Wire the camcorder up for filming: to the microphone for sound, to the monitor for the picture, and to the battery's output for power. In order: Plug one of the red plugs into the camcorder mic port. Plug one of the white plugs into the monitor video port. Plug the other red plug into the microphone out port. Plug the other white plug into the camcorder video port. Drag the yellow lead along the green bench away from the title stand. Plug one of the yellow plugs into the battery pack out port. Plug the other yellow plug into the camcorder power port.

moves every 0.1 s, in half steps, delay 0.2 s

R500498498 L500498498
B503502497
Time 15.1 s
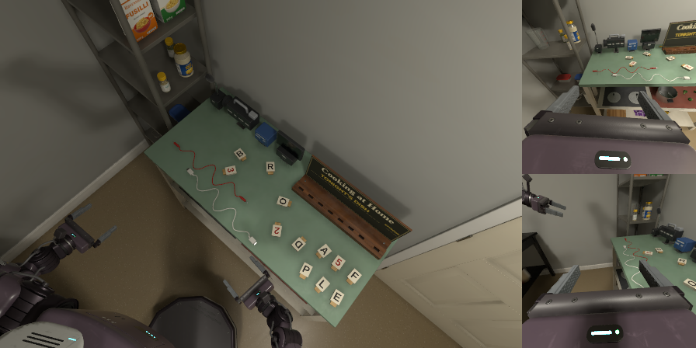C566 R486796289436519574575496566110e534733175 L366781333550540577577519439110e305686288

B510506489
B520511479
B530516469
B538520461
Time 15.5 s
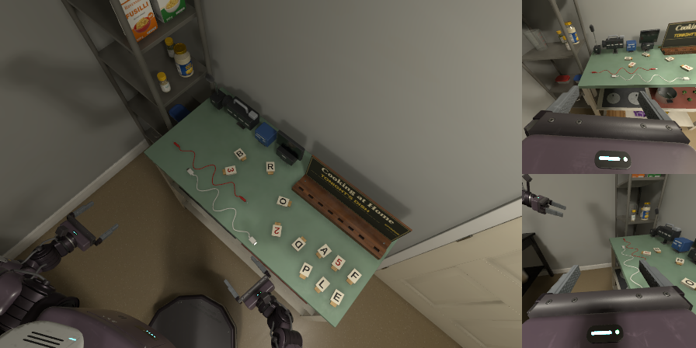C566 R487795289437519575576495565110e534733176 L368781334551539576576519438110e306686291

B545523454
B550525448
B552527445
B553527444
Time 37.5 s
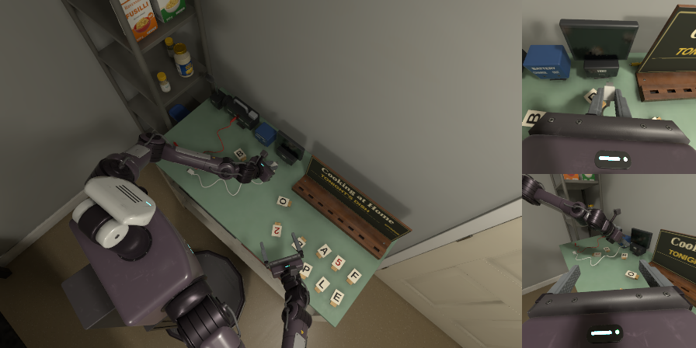C566 R522796317473519594596496528110e517733193 L523826406555567550568500426020e407759388

L526540534
L525530530
L515516518
L503504506
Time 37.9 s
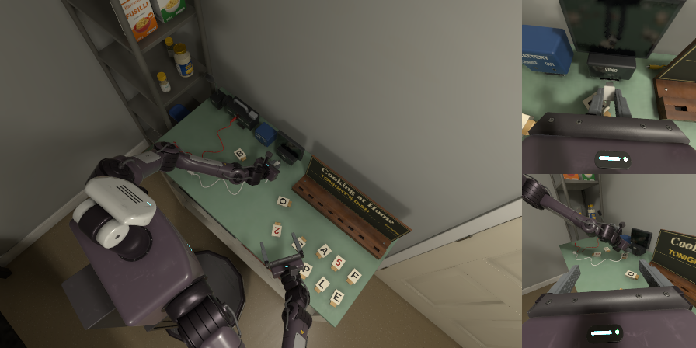C566 R522796317473519594596496528110e517733193 L528840415549566557575500434020e419762382

hold
hold
hold
hold
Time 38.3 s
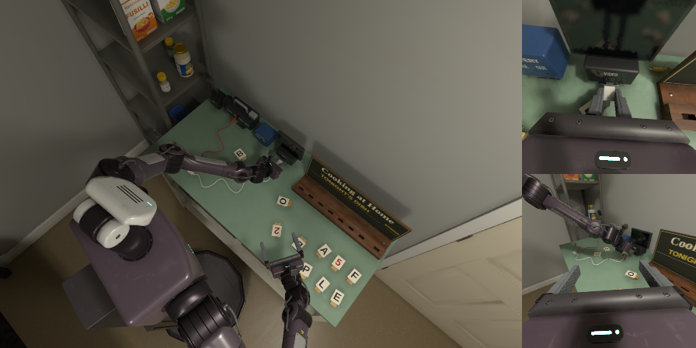C566 R522796317473519594596496528110e517733193 L530842417550566556575500434020e423762380

L505498507
L513498516
L518498523
L520496523
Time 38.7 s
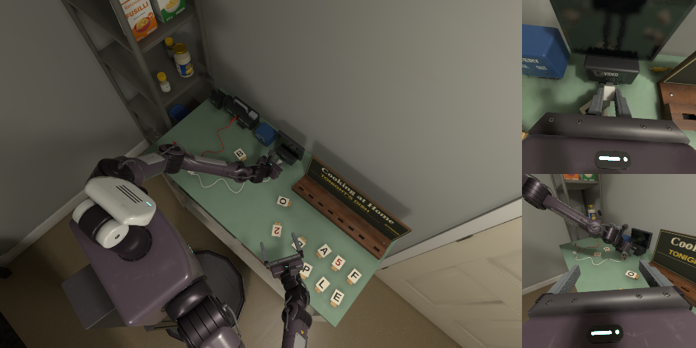C566 R522796317473519594596496528110e517733193 L530842418550566556575500434020e423762380

L516494524
hold
hold
hold
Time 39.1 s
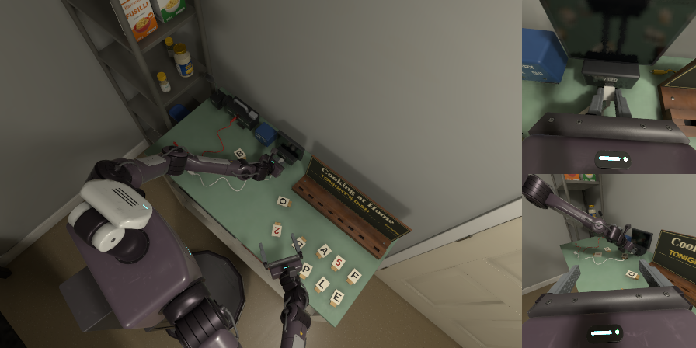C566 R521795316473519594596495528110e517733193 L532842419549568555575500434020e428761379

L506494513494498503500
L501492508489498508500
L508494515
L516494524500500498500
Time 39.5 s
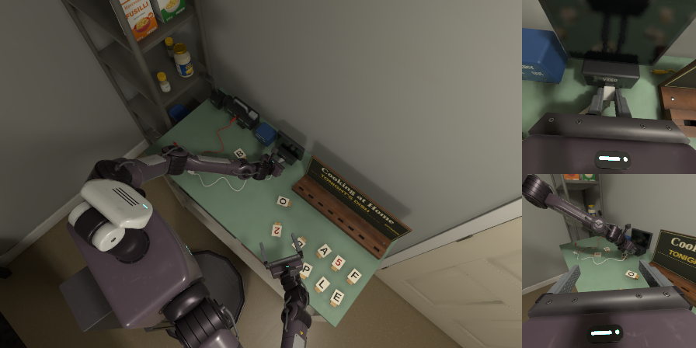C566 R522795316473519594596496528110e517733194 L532842420547570554575500434020e427761379

L516494526
hold
hold
L511494518503498495500
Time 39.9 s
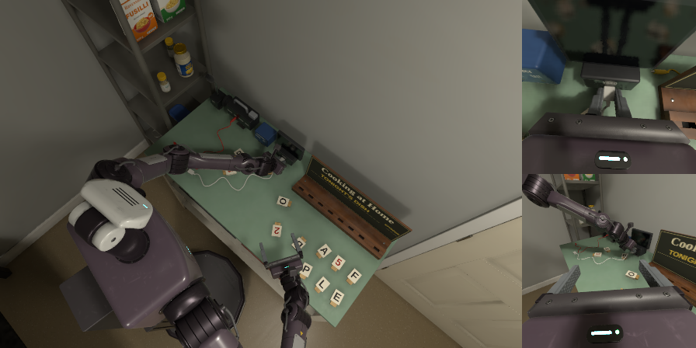C566 R521795316473519594596496528110e517733193 L533842420544574551575500434020e430760379

hold
hold
L513494520
hold
L504496512
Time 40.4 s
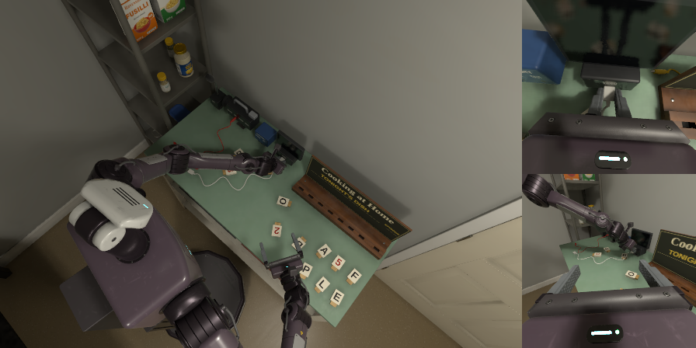C566 R521795316473519594596496528110e517733194 L533842420544574550575500434020e430760379

L496496501
L494494499
hold
hold
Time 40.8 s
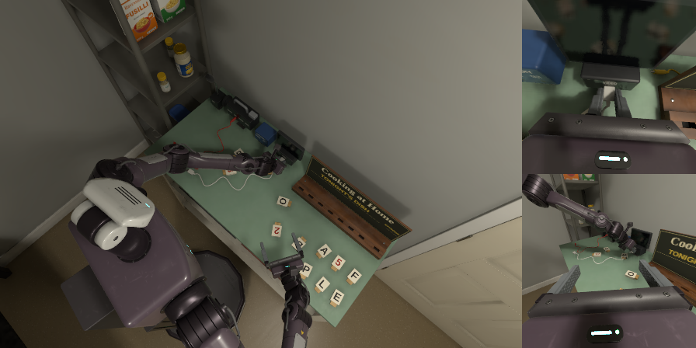C566 R522796317473519594596496528110e517733194 L533842420545574551575500434020e428760380

hold
L496494501
L498494502502498498510
hold
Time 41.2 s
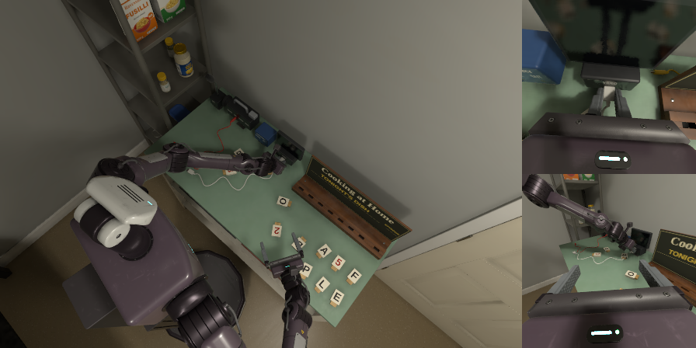C566 R522796317473519594596496528110e517733193 L533842420545573551575500434020e427761380

hold
L496496501
R500504498498502500460 L493496497
R506530485488510498460 L483478482500500500500
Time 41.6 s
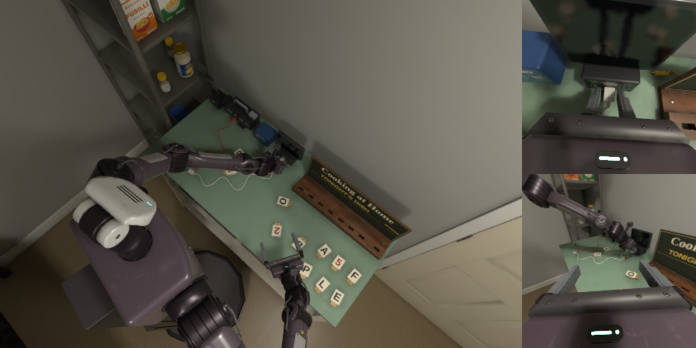C566 R522796317473519594596496528110e517733193 L533841421545573552576500434030e427760380

R513558469477518498460 L469458469
R514570463473522496500 L461448462
R516570463471524497460 L458450464
R516572461471524499460 L432464479500498500500
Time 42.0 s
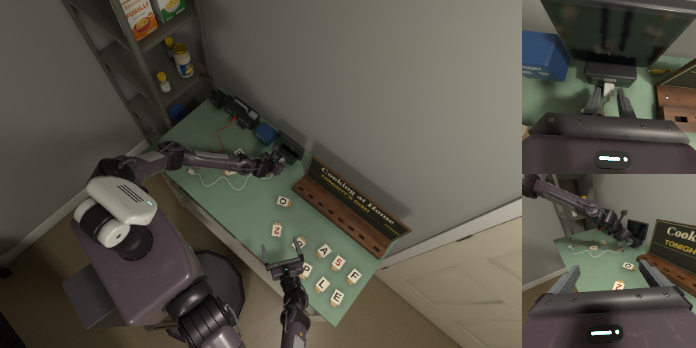C566 R524802313480528594598497522105e517731192 L530837417545573552576500435030e421761383

R518572461472522501460 L406480495500496500500
R516570461470522501460 L391490503500496500500
R516568461470524501468 L389490506500494500500e408482517
R516570459472524502500 L390490508500492500500
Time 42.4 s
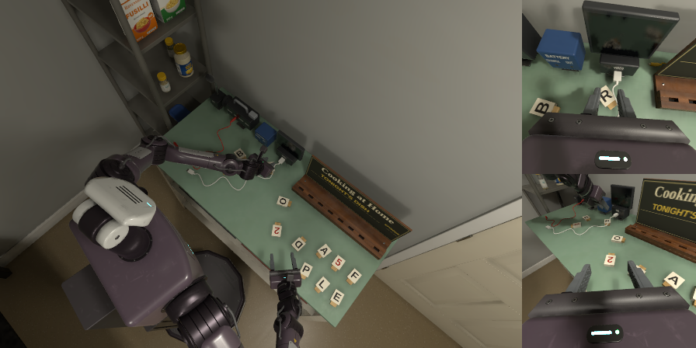C566 R528819305496547588600499505061e515731191 L516829412544572553576500436030e405759389

R514566461474522504500 L392492509500492500500
R508540476482512503500 L391492514500492500500
R503512491494504499500 L391494516500492500500
L393494513500492500500
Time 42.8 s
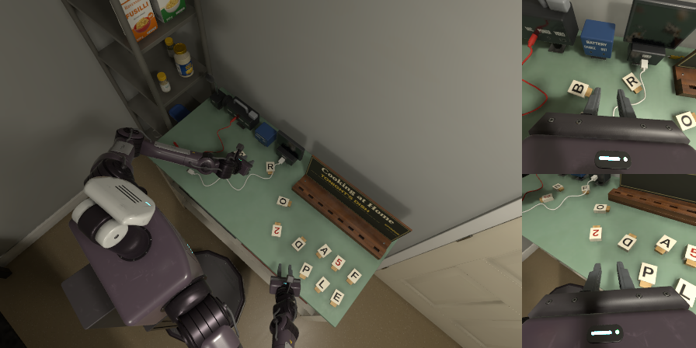C566 R532834296509565576599500488029e514735191 L492827413542572555580500440030e385753392

L398494510500492500500
R498496500500500500500 L436496506500494500500
L478498502
hold
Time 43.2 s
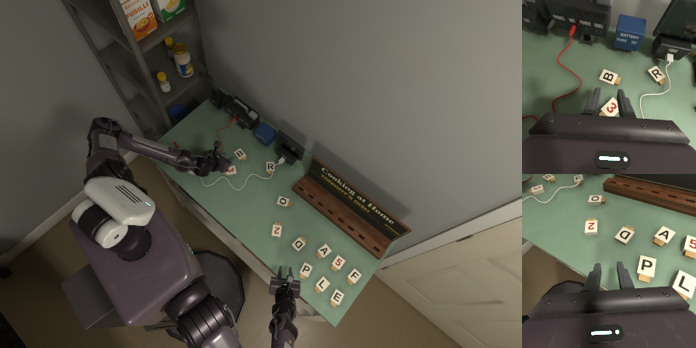C566 R532836295511567573599500486029e513735191 L469825416539572557583499444030e369740394

R502500500
hold
hold
L497498496
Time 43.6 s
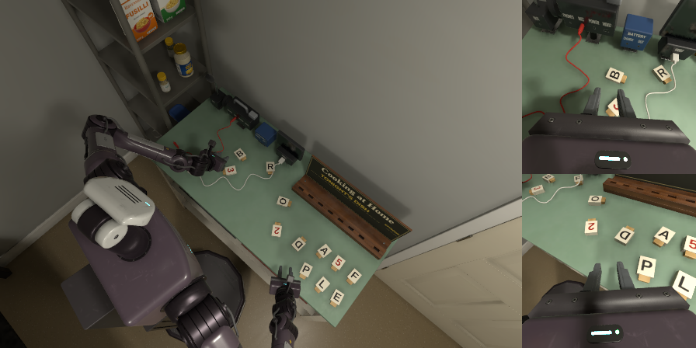C566 R533835295510567573599500486029e513735192 L466825417538573557584499445030e368739394

R496498499
R496498499
hold
hold
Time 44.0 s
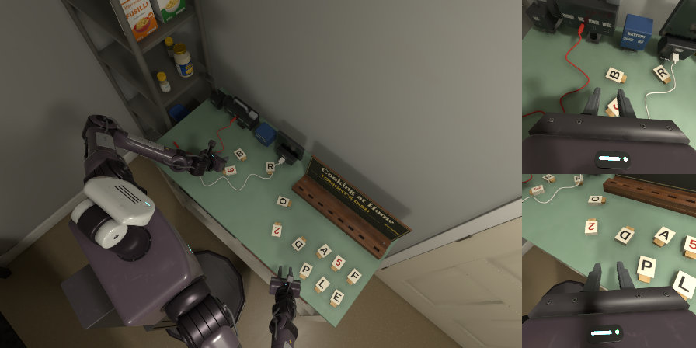C566 R532835295510567573599500486029e513735191 L466825416538573558584500445030e368739394

B500501501
B500506508
B500516522
B500527539
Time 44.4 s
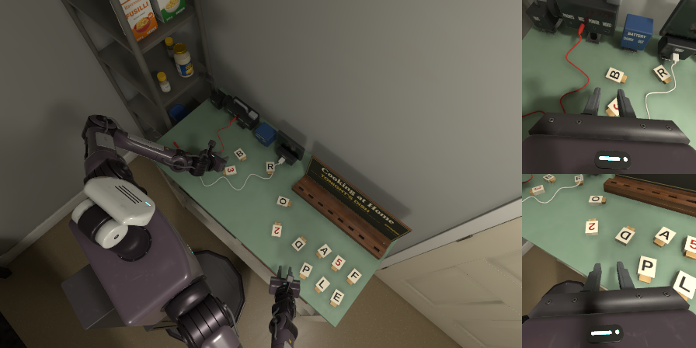C566 R532835296510567574599500486029e513735192 L466825417538573558584500446030e368739394

B500537552
B499545562
B499549567
B499550569
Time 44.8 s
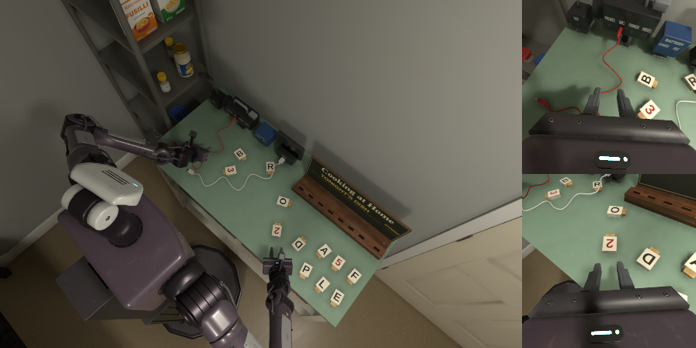C566 R521835319501567574600500499029e515735210 L440825431530573562590500457030e349739396

B499547567
B498543561
B499536551
B499527538
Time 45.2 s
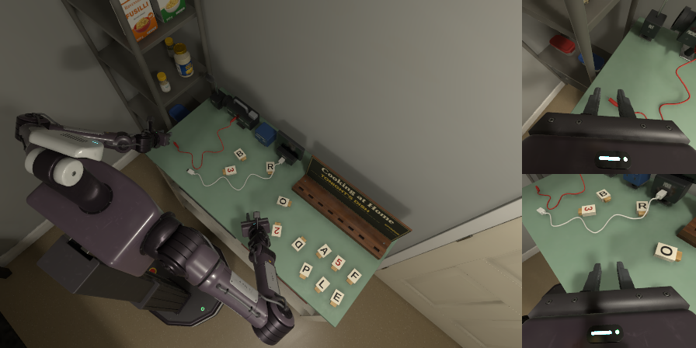C566 R495835356485567573598500520029e513735247 L393825448517573567597499476030e312739394

B500515523
B501506510
B504507511
B508515524
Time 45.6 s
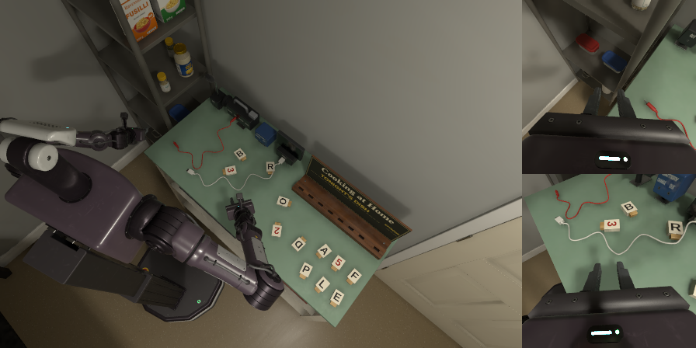C566 R480835370478567571596500530029e509735267 L369825451510573568599499486030e291739389

B512526541
B516536555
B519543564
B520546568
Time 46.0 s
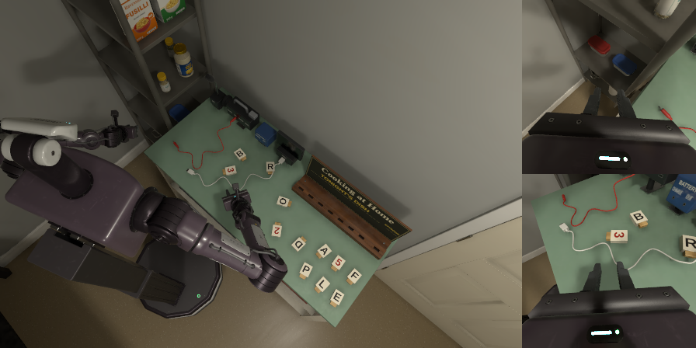C566 R472836384471567569592500538029e507735281 L353824455503572569600500495030e281739388

B519546569
B518543566
B516538559
B514531549
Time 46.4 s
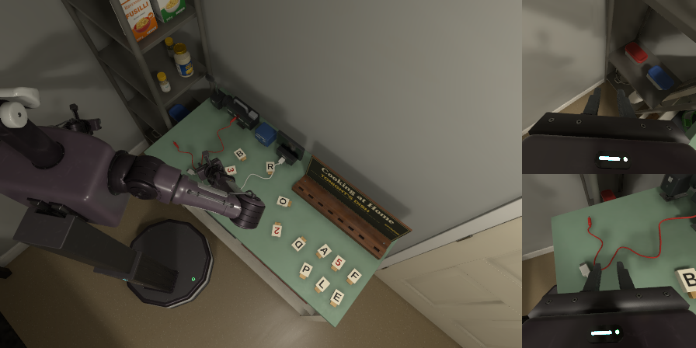C566 R437835417458567561583500556029e496735321 L306826461489573568599499516030e253739380

B510523536
B506513520
hold
hold
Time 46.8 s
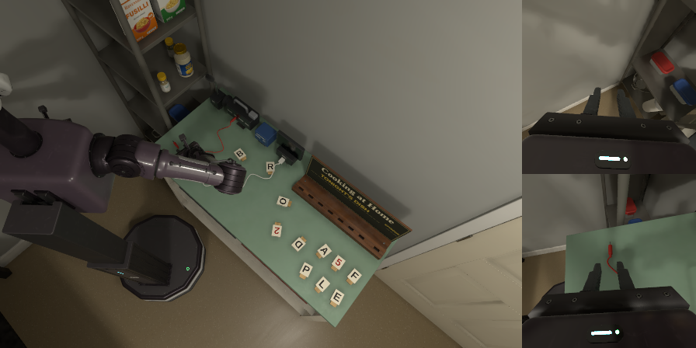C566 R414835431451567555575500566029e482735349 L279825459481573566596499529030e233739369

hold
hold
hold
hold
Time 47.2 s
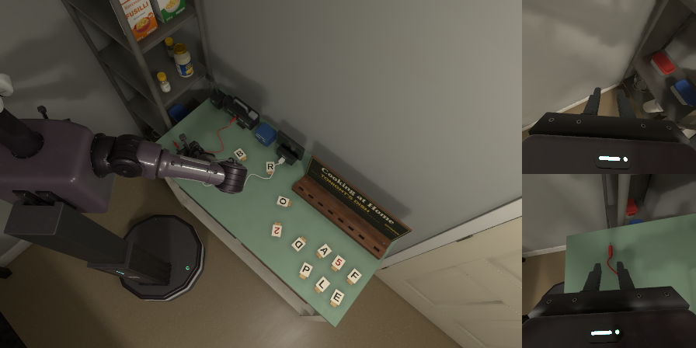C566 R414835431450567555574500567029e481735351 L279825458480572566596500529030e232739369

hold
hold
hold
hold
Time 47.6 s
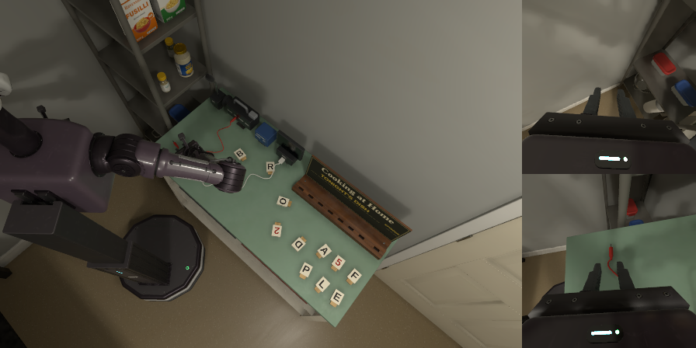C566 R413835432450567555574500567029e481735351 L277825459480573566596499530030e232739369

hold
hold
hold
hold
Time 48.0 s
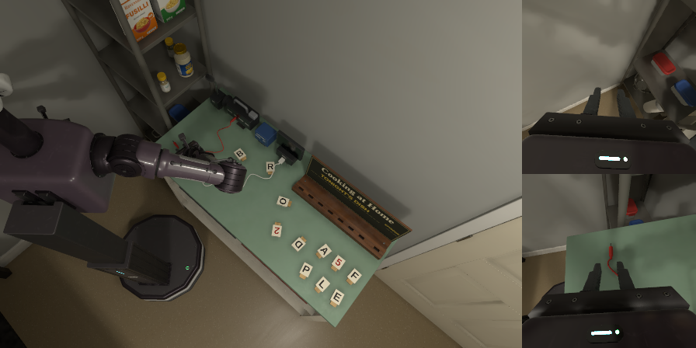C566 R413835432450567555574500567029e481735351 L278825458480573566596500530030e232739369

hold
R483518521500504500500
R466536542500506500500
R459542549500506500500
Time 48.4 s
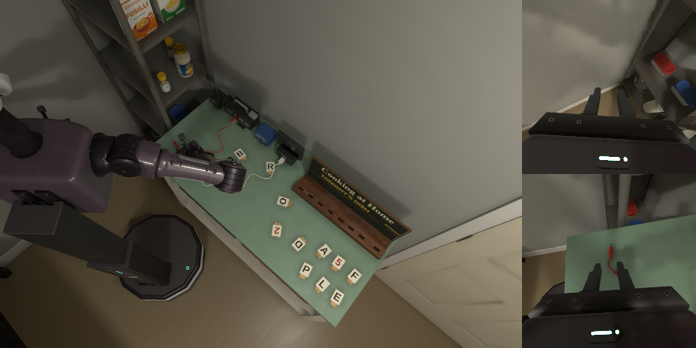C566 R413836432451567555574500567029e481735351 L278825458480573566596500530030e232739369

R463540548500506500500
R471536535
R481530519500502500500 L500498498
R491526509
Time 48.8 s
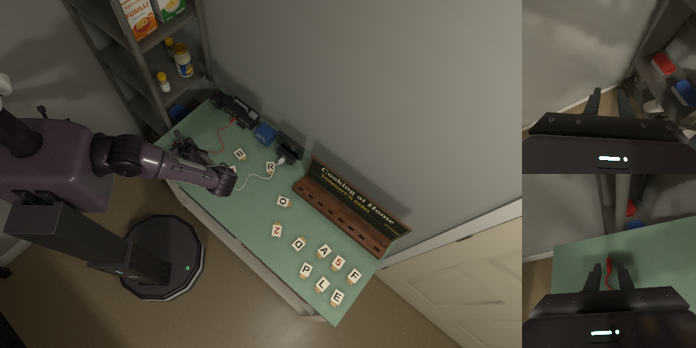C566 R404845443453567557577500563029e473750354 L278825458480573566596500530030e232739369

R496520503
R498512500
hold
hold
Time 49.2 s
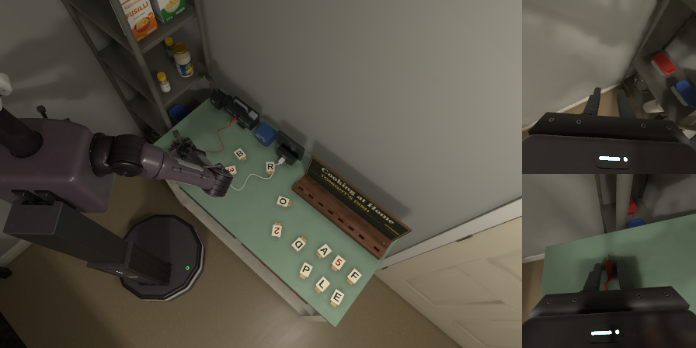C566 R402850446453567558578500563029e468756356 L278825458480573566596499530030e232739369

R500502500500500498472
hold
hold
hold
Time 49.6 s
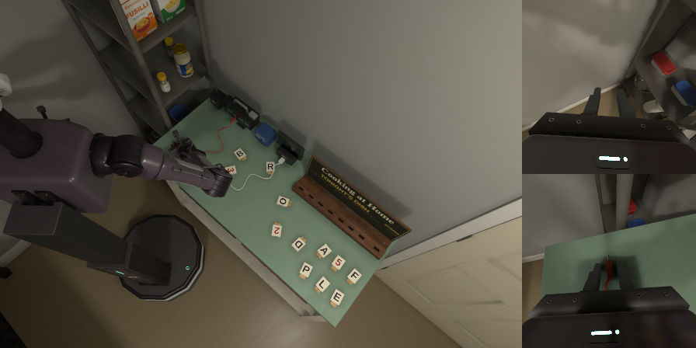C566 R402850446453567558578500563029e468757356 L278825458480573566596499530030e232739369

R502502500500502500500
R500502500
hold
hold
